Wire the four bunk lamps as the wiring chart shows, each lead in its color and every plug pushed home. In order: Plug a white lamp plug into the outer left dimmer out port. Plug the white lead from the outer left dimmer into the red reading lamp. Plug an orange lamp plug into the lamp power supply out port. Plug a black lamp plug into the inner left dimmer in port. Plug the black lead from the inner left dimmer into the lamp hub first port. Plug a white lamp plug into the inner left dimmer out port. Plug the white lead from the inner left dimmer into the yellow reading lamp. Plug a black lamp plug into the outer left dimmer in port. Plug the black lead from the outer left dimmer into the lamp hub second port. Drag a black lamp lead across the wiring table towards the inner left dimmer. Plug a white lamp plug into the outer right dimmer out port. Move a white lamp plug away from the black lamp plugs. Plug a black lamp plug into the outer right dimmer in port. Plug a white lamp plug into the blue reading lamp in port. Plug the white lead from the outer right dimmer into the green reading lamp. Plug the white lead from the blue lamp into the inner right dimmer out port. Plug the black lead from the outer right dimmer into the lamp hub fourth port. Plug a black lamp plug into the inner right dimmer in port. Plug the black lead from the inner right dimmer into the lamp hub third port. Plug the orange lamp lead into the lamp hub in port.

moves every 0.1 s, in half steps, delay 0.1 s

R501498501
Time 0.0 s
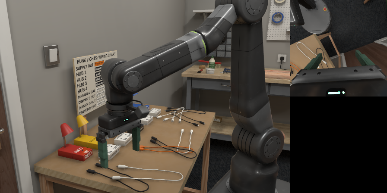C515 R484586410500600500435500424110e564485429

B501497501
B502490505
B504479511
B507469516
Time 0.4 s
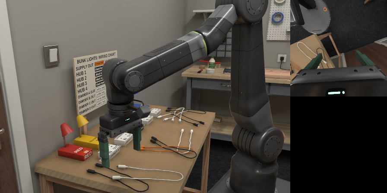C515 R486586412500600500435501424110e565485431

B510460520
B512452524
B513446528
B514441530
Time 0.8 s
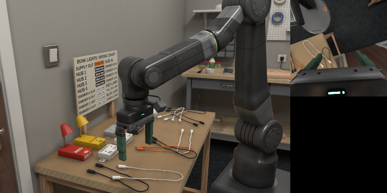C515 R498586423500600500441500419110e576485449

B515437532
B516435533
B516435533
B515437532
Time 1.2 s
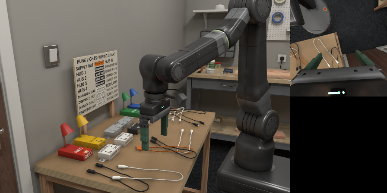C515 R510586437500600500449500414110e585485466

B514440530
B513445528
R501500502 B512452525
B510459521
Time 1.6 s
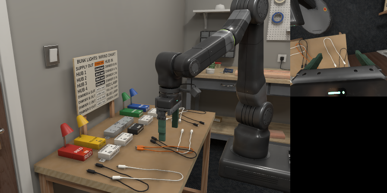C515 R522586452500600500457500410110e593485488

B508468517
B505477512
B503487506
hold
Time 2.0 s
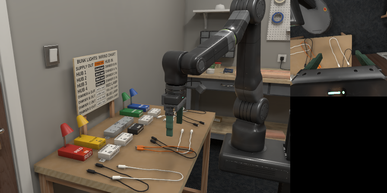C515 R527586460500600500461500408110e598485502

hold
hold
hold
hold
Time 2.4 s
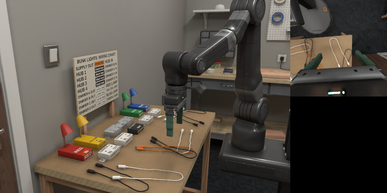C515 R527586460500600500461500408110e598485502

R501500502502490499460
R499500503502480496460
R498504504506468494460
R493506504509458492500
R490510503511452491500
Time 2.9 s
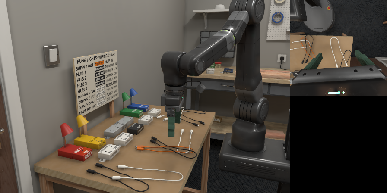C515 R527587460503600504479505402100e595486500

R487514505513448490460
R484516505513446490460
R484516505513446490478
R482518506516448491500
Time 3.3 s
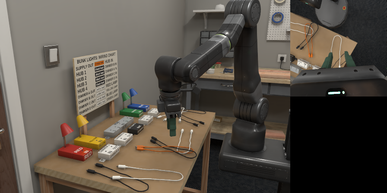C515 R524590461507599514514513402030e590488495

R482520506516448491500
R481520504516448491500
R480520505517448493500
R478522506518448492500
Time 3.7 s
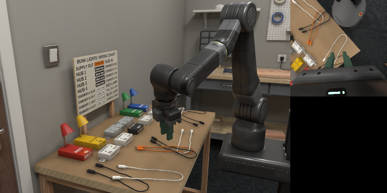C515 R519595461505595530557522421028e583493487

R478520506519448493500
R478520506518448494500
R480522505518448494500
R478522506520448495500
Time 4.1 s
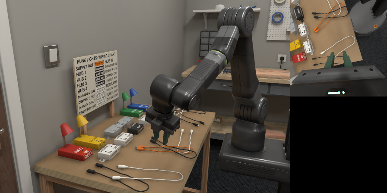C515 R514600462495590543584527453028e580497481

R475522505520448495500
R477522504519448496500
R477524504520448498500
R475524505521448500500
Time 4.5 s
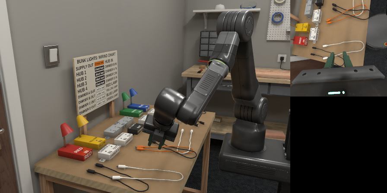C515 R508605463480583551596527494028e578500476

R475524505521448500500
R474524503519448501500
R474522503519448501500
R474524503519448501500
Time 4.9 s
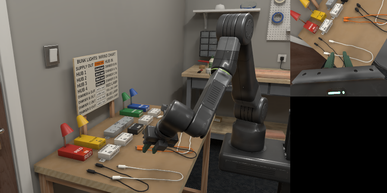C515 R503610464459575552590524536028e577502474

R473526504517448502500
R473526504518448503500
R473524504518446503500
R471524503515446503500
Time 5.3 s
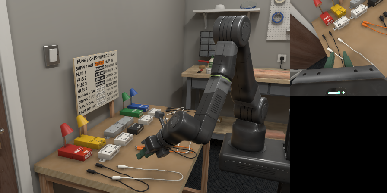C515 R496616464440568542568517571028e573504475

R471526503514448504500
R474526503514452504500
R477522504512456505500
R483514503507468505500
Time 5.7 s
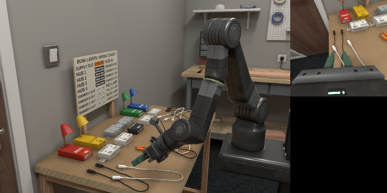C515 R491621464427563526540509591028e567505479

R489508502504478502500
R496504500
hold
R500498500500500500500
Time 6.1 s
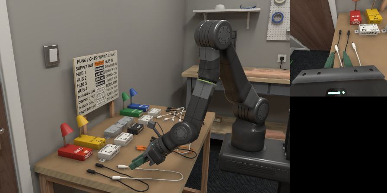C515 R488624464422561515523506597028e562506483

hold
R501498502
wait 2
R502498503
R502496503
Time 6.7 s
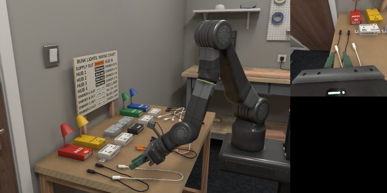C515 R488624464422561515523505597028e562506483

hold
hold
hold
R504498500501492502500
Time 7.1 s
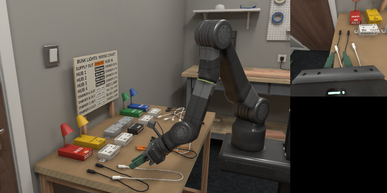C515 R488624465422561515523505597028e562506483

R504496500504482502500
R499502498506476503500
R492512498508472502500
R481522499505478501500
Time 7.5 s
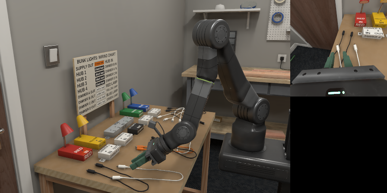C515 R488625464419559505506501600028e559506488

R477526500503488501500
R486518499500494500500
hold
hold
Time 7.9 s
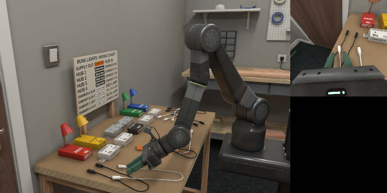C515 R484629464419559500500500600028e554509489

hold
R483508503
R465516504
R458520504
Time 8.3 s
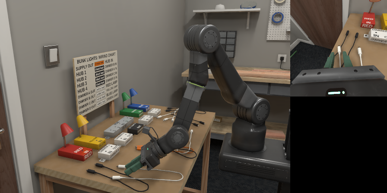C515 R482630464419559500500500600028e553510489

R458520504
R469526502
R481528504
R492516502
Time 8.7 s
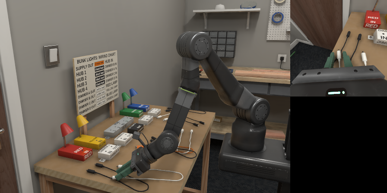C515 R474636464419559500500500600028e547516490

hold
R503498501
R503498501500500500473
hold
hold
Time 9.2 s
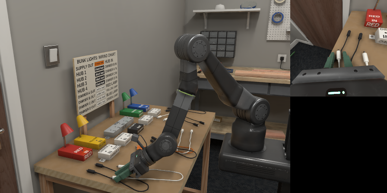C515 R473637464419559500500500600026e545518490

hold
hold
hold
R501480506500506496500
R500462512499514491500
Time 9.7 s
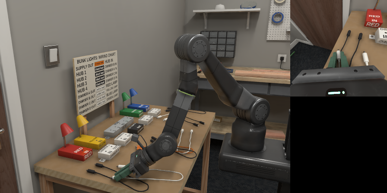C515 R473637465420559501501500600013e546517490

R500458516499522487500
R499464519498530480500
R499470522497534479500
R501474525495534480500
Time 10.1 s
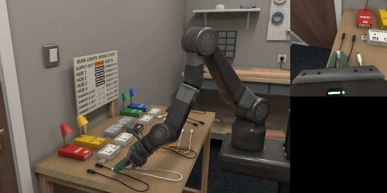C515 R472630468427567512516501599013e552512488

R501476530494536478500
R499476533492538475500
R498478536489542474500
R500480539487546473500
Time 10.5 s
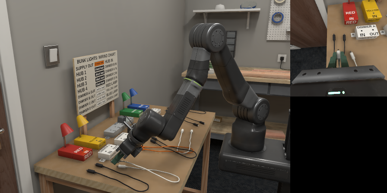C515 R471624475447581526545501589013e558509484

R499480542482546473500
R496482541480546474500
R496484541479546475500
R497486543476546479500
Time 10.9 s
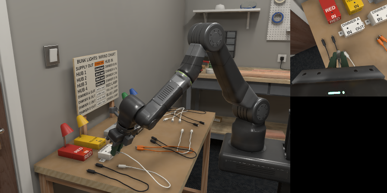C515 R470620483474593527573501568013e555509489

R496486544476546482500
R496488544473546486500
R495490542471546487500
R495490542471546489500
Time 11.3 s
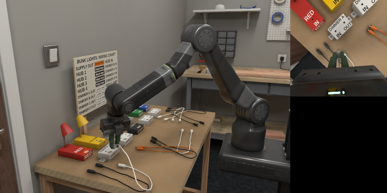C515 R469618492493599513592501539013e550510498

R495492542470546492500
R495492542469546495500
R495494542468544498500
R495496542469544499500
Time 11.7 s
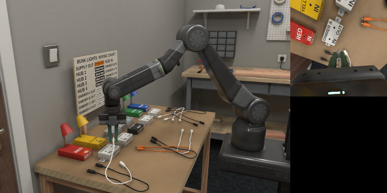C515 R468616502500600491600500504013e547510509

R492498542469546502500
R491500540469546506500
R494502541470546508500
R494504538472544512500
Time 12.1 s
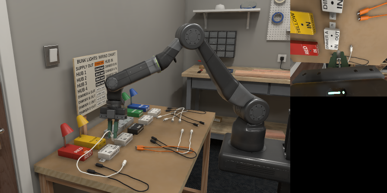C515 R466617509492596472597500474013e547509517

R493506536473544513500
R496510533474542515500
R497514527479538515500
R498516520486528513500
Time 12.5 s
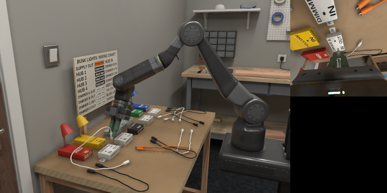C515 R464619517472586458582500443013e550506525

R498518513491518508500
R500518507
R502516503498502501500
R503510501
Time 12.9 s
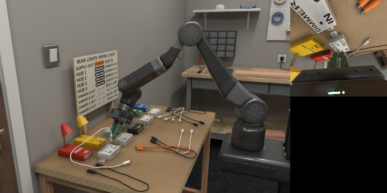C515 R463623520460581457573500432013e549507529

hold
hold
hold
hold
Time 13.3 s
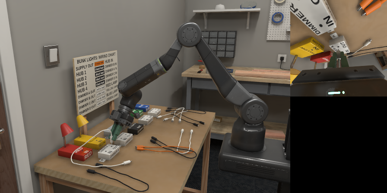C515 R463624520460581457573500432013e549508529

hold
R502498499
hold
R502498499
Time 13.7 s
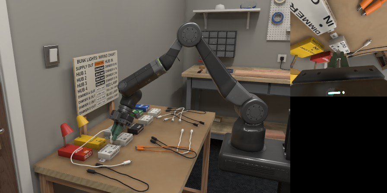C515 R463624520460581457573500432013e549508529

hold
hold
hold
hold
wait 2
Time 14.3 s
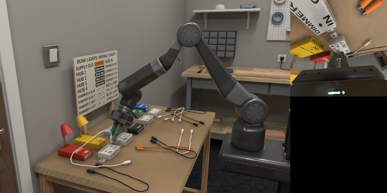C515 R463624520460581457573500432013e549508529

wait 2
R504504502
R504510502
R504512502
R503510501
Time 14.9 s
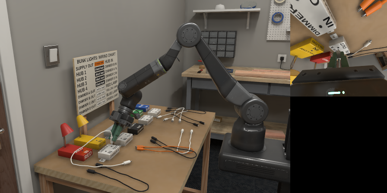C515 R463625520460581457573500432013e548508529

R503510501
R502510499
R503512501
R502518499
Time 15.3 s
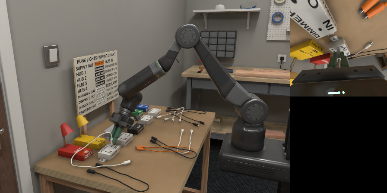C515 R463627521459580457573500432013e547509529

R502522499
R502526499
R502520499
R502514499
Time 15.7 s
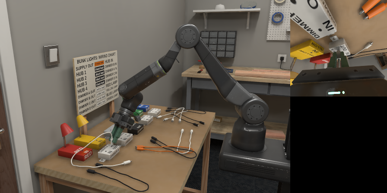C515 R463627521458579456573500432013e546509530

R502510499
R502508499
hold
hold
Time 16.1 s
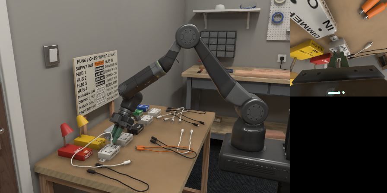C515 R463627521459580456573500432013e547509529

R502502499
R502494499
R501490497
R499488494
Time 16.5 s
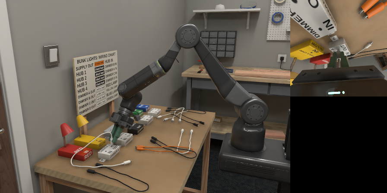C515 R463627520460581457573500432013e547509529

hold
hold
hold
R501500502
R500502500
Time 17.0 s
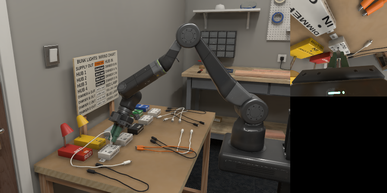C515 R463626520460581457573500432013e548508529

R500506500
R503510501
R503512501
R500512500
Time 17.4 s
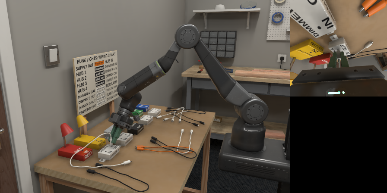C515 R463628520460581457573500432013e546510529

R500514500
R500518500
R500520500
R500518500
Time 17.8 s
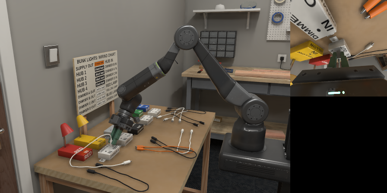C515 R463630520460580456573499432013e545511529

R500508500
R500502500
R502498499
R502496499
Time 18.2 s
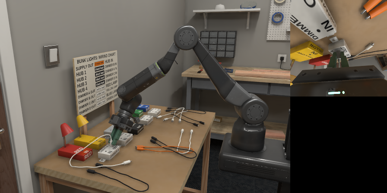C515 R463630520460581457573499432013e545511529

hold
hold
R500496500501500502515
hold
hold
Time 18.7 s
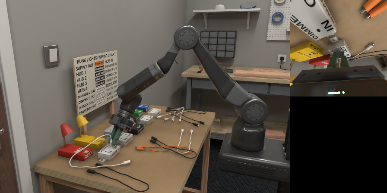C515 R463630520460581457573500432013e546510529

hold
R503498501
hold
hold
hold
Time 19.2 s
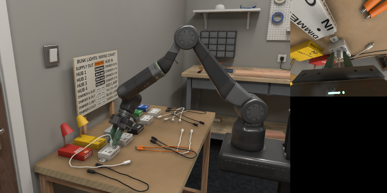C515 R463629520460581457573500432028e546510529

R512480512
R523456524
R533434529502502496500
R538424526507502489500
R535434508516506477500
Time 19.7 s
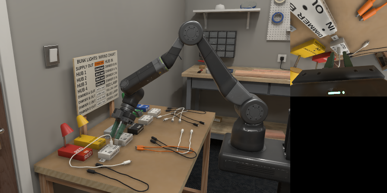C515 R468619525461582459572500431028e556502530

R525454483526510466500
R516474460532510460500
R511488447531510459500
R507500440532512460500
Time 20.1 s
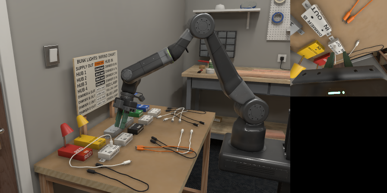C515 R473610520482596478567496426028e558500519

R505508437532512460500
R506516434532512460500
R505522432532512460500
R505530432531510461500
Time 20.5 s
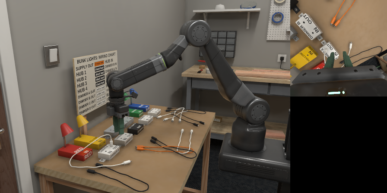C515 R473612506511599503558496419028e546511504

R505536437531510461500
R506540448527510463500
R509542460521510469500
R512540477514506480500
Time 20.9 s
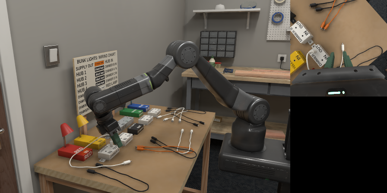C515 R474619494536591520552499414028e536527494

R510534489508502490500
R508520498
R504506500499500498500
R503498501
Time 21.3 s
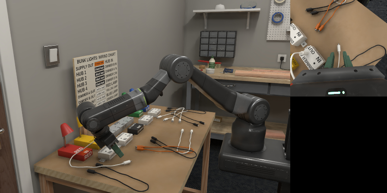C515 R475627490546585526549500413028e531537489

R501498502500500500500
R504502502
R513512506
R520524511500502500500
